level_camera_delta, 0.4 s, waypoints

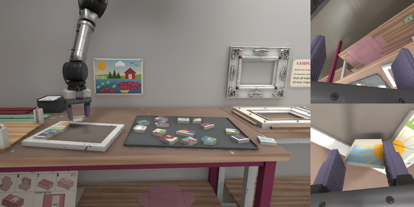R -305 228 813, 0 100 0, -81 0 -58, 55. L -257 16 270, 0 100 0, -70 0 71, 94. Base. Camera 292, 0 21 98, 100 -1 0

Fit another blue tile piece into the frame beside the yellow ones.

R488509504500540501498 L500500500 B500500500
